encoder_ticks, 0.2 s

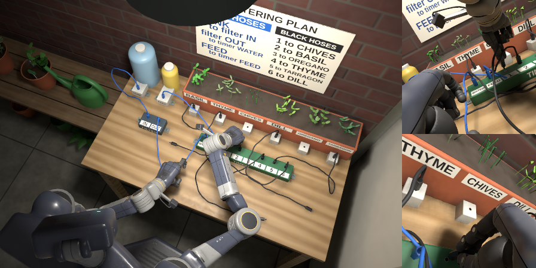R joints 17 75 -80 63 37 -72 62, 678 -109 940, 4 -2 -100, 97 -22 4, 0, tips 15 37 125, 24 51 126, 6 49 125, -10 41 60, -22 40 54. L joints 1 9 -49 118 -33 -74 53, 453 -10 962, 43 -21 -88, -90 -11 -42, 26, tips 16 -18 106, 16 -75 107, 6 -44 75, -10 -40 66, -21 -40 59. Torso joints 587. Base. Camera 76 -327 2372, 36 22 -91, 48 -87 -2
2245,2902,1141,2762,2475,1234,2750,0,15,37,125,24,51,126,6,49,125,-10,41,60,-22,40,54,2060,2150,1492,3393,1668,1206,2653,26,16,-18,106,16,-75,107,6,-44,75,-10,-40,66,-21,-40,59,587,0,0,2048

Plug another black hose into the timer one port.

2242,2900,1130,2765,2455,1232,2760,0,16,44,122,23,47,124,6,47,124,-10,41,60,-21,40,54,2060,2150,1492,3393,1667,1206,2654,26,16,-18,106,16,-75,107,6,-44,75,-10,-40,66,-22,-40,59,587,0,0,2048
